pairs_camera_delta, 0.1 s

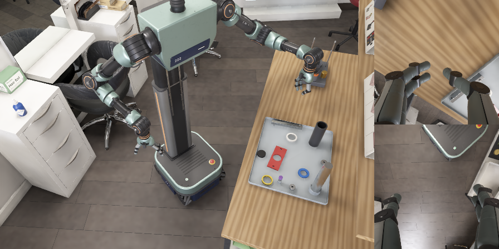R -208 152 1605, 6 64 77, 100 0 -8, 126, tips 0 -75 146, 12 74 147, -12 74 147. L 633 -190 1625, 5 62 78, 30 74 -61, 22, tips 0 20 145, 12 -19 147, -12 -19 146. Base. Camera 2129, -6 -64 -77

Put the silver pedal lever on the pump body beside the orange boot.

R: position x=+0 y=+0 z=+0 rotation rx=-0.1 ry=+0.2 rz=-0.1 thumb thumb_x=+0 thumb_y=+0 thumb_z=+0 index index_x=+0 index_y=+0 index_z=+0 middle middle_x=+0 middle_y=+0 middle_z=+0 | L: position x=-1 y=+0 z=+0 rotation rx=+0.0 ry=-0.1 rz=+0.0 grip=+1 thumb thumb_x=+0 thumb_y=+0 thumb_z=+0 index index_x=+0 index_y=+0 index_z=+0 middle middle_x=+0 middle_y=+0 middle_z=+0 | base forward=-20 left=-35 turn_left=-4.6
